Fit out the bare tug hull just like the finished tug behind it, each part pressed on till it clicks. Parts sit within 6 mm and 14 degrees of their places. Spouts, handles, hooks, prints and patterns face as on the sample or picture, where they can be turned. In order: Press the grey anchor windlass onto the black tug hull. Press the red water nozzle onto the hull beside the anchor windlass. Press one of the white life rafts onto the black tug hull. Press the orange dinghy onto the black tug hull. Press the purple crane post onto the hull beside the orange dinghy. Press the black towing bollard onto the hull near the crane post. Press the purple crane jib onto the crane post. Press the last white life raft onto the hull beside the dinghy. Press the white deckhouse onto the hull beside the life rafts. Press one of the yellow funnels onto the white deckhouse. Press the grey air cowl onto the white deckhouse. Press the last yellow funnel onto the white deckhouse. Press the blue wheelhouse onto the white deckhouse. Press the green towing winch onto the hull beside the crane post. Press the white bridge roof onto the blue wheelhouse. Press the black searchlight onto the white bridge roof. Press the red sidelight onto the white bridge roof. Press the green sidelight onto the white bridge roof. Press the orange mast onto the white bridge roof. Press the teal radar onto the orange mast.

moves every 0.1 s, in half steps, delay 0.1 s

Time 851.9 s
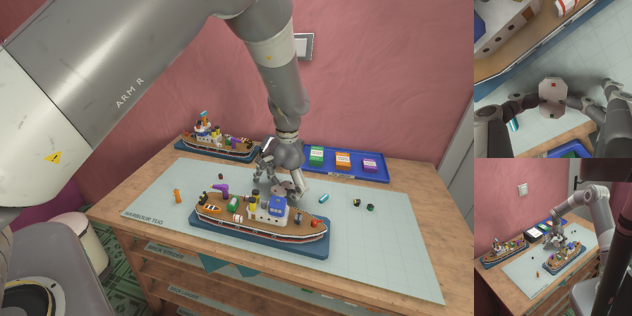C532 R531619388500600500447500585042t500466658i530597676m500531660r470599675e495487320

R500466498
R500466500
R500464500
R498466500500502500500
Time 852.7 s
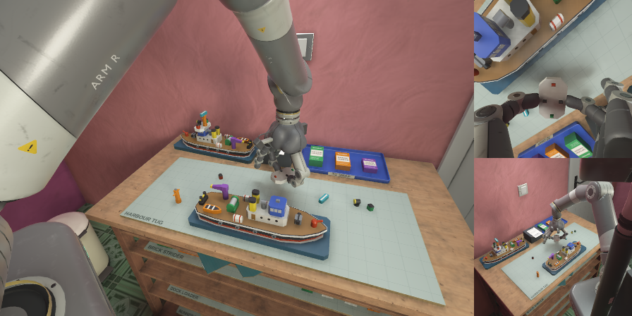C532 R530604387500600500460500592042t500466658i530597676m500531660r470599675e489478316

R494472479500560500500
R493476475500564500500
R495478474500566500500
R495480473498566502500
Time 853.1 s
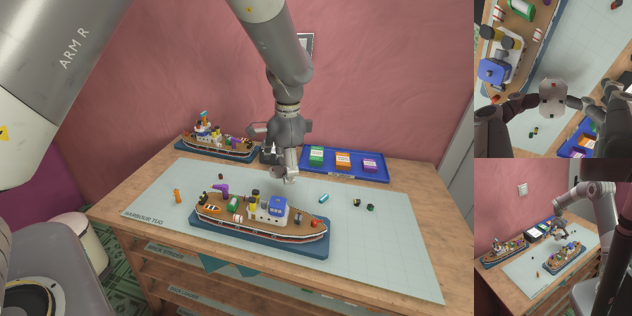C532 R529598382500600500506500600042t500466658i530597676m500531660r470599675e482472314

R492482471498566502500
R492484469500566500500
R492484469500566500500
R492486469500566500500
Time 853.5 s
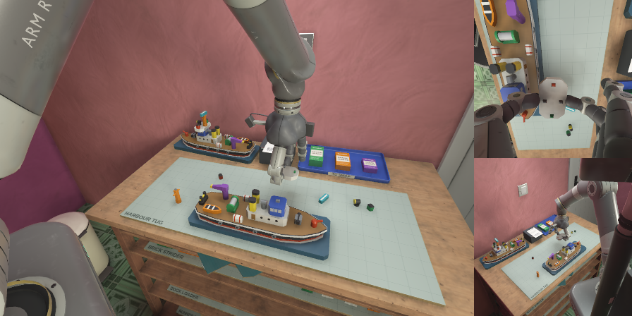C532 R527595376500600501555500584042t500466658i530597676m500531660r470599675e476468312

R492488469500566500500
R492490467498568500500
R492492467498566500500
R492492467500566500500
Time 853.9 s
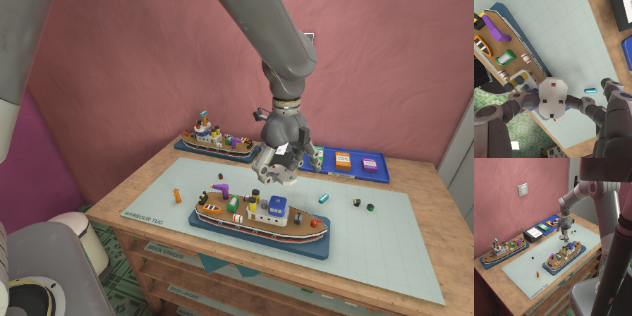C532 R525592369500600500589500545042t500466658i530597676m500531660r470599675e470464310

R491494465500566500500
R491496465500566500500
R492500467500562500500
R492504469498554500500
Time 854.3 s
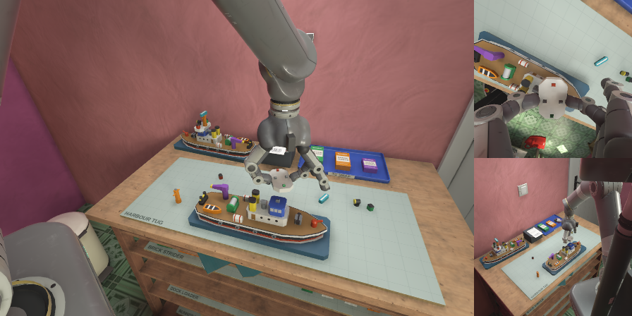C532 R523591361500600500600500496042t500466658i530597676m500531660r470599675e465460308

R493512473498542500500
R494520479500532498500e501498496
R495524487500516500500e508502498
R499524496500504500500
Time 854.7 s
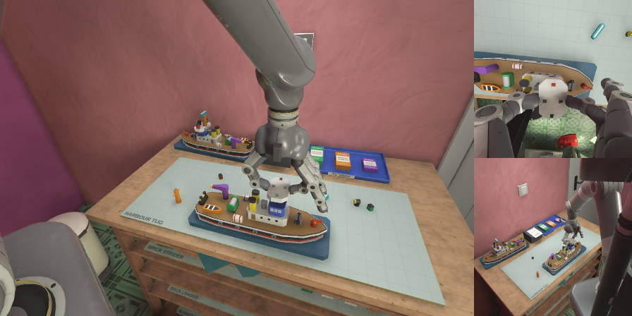C532 R522594356501600500594499466042t500466658i530597676m500531660r470599675e465460308

R500518500
R500508500
hold
hold
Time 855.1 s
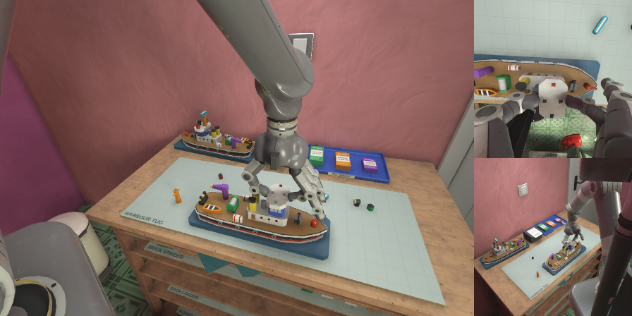C532 R522597355501600500594499466042t500466658i530597676m500531660r470599675e466461309

R500502500
hold
R500500500
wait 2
R500502502
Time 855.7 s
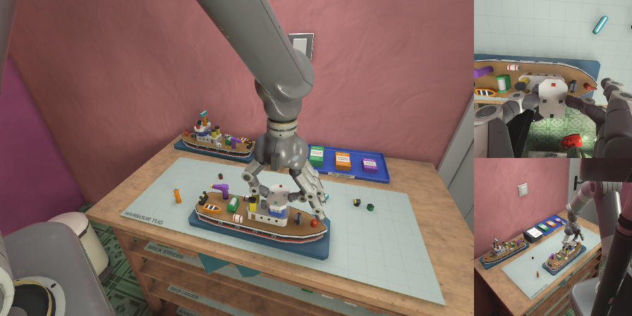C532 R522598355501600500594499466042t500466658i530597676m500531660r470599675e466461309

R498506502500502500500
R498514500
R500520500
R500514500
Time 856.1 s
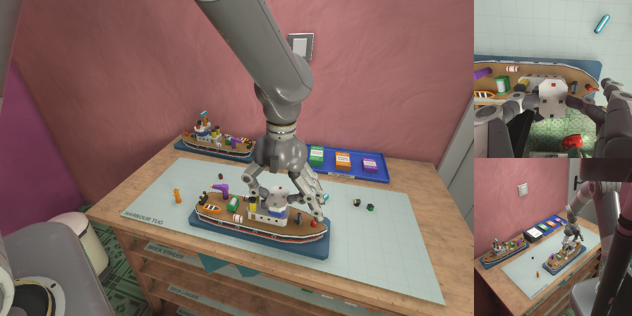C532 R522601356501600500594499465042t500466658i530597676m500531660r470599675e467462310

R500506500
hold
hold
R500508500t500507499i500501499m500488496r500500499
R500512500t500513496i500503498m500478491r500502498
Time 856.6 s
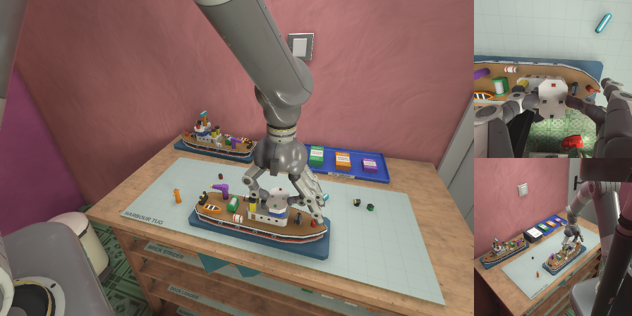C532 R522601356501600500594499465042t500466658i530597676m500531659r470598675e467462311

R500516500t500520492m500469483r500501499
R500522500t500521492i500499500m500468484r500499501
R500526500i500497501r500497502
R500528500t500520492i500497501r500496502
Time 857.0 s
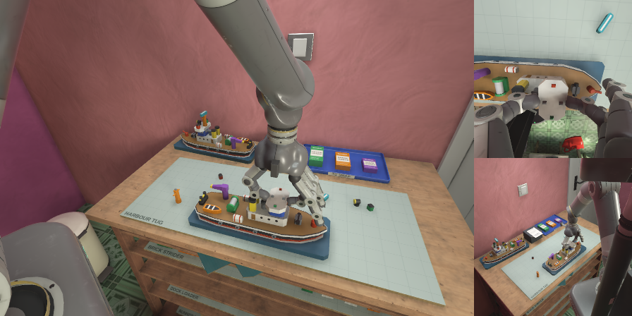C532 R522602356499600501594501466040t500467657i530597675m500530658r470598675e469463310

R500528500i500498501
hold
hold
R500512500t500510497m500483494
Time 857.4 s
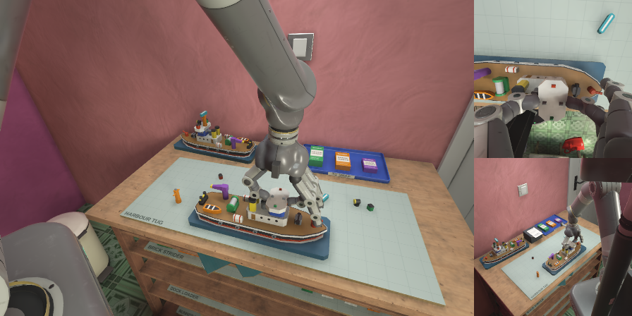C532 R522602356499600502594502466040t500467656i530596676m500530658r470596676e469463310

R500498500t500500501m500499501
R500494500t500499500i500501500m500501501
R500494500t500498499m500502500
R500496500t500498500m500502501
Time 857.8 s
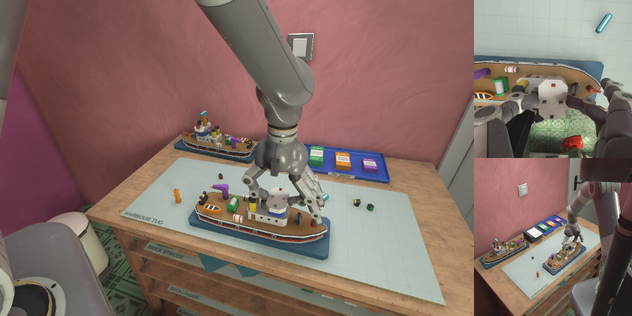C532 R522601356500600500594500465045t500464657i530597676m500532659r470596676e467462310

R500496500t500496505i500508496m500504505r500508496
Rt500496506i500516491m500505506r500517491
R500498500t500499503i500516490m500503504r500522486
Ri500515490m500501501r500515490
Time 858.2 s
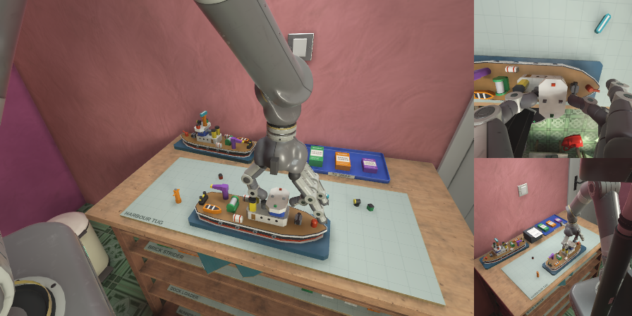C532 R522600356501600500594499465054t500460661i530610668m500537665r470611668e467462310

Ri500513490r500511491
R500498500i500510492r500507494
R500482500t500499501r500505495
R500468500
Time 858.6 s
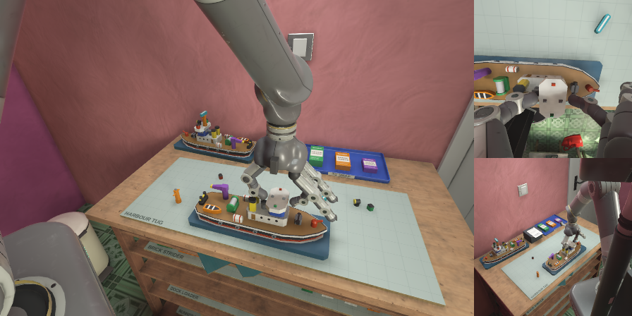C532 R522599356501600500594499465053t500461661i530623658m500537665r470623659e466461310

R500476498i500501499r500502498
Ri500501499
hold
hold
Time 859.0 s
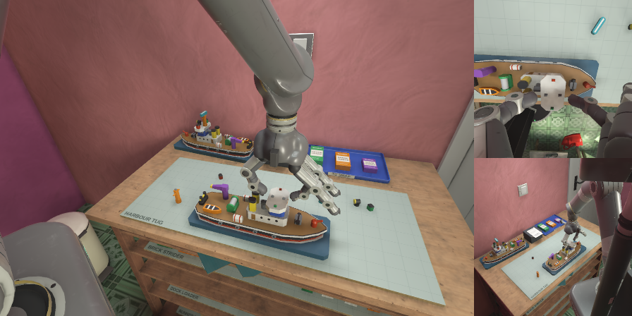C532 R522596356501600500594499465054t500460663i530624657m500537665r470624657e465460308

R500498500500510500500t500503497m500496495
R500498500500522502500t500512495m500488495
R500500500500530502500m500489497
R500500500500534500500m500494499
